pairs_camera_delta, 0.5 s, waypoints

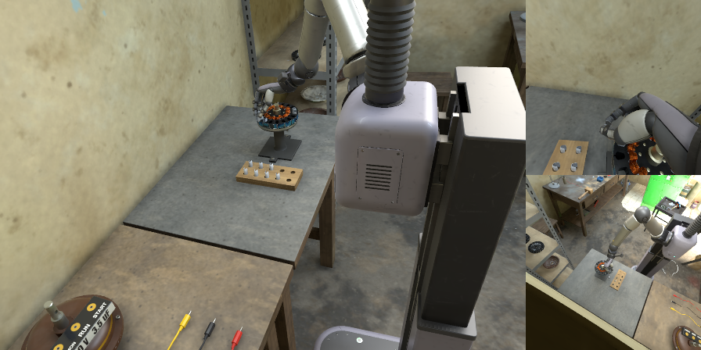R -14 -190 1228, -36 91 21, -71 -41 58, 1, tips 13 30 104, 13 48 105, 6 38 53, -9 36 47. Base. Camera 1586, -11 -79 -61

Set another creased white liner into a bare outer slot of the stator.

position x=+36 y=-4 z=+18 rotation rx=+0.4 ry=-14.5 rz=-14.7 grip=-1 thumb thumb_x=+0 thumb_y=+7 thumb_z=-3 index index_x=+1 index_y=-8 index_z=-2 middle middle_x=+0 middle_y=+0 middle_z=+0 ring ring_x=+0 ring_y=+0 ring_z=+0 | base forward=+0 left=+0 turn_left=+0.0
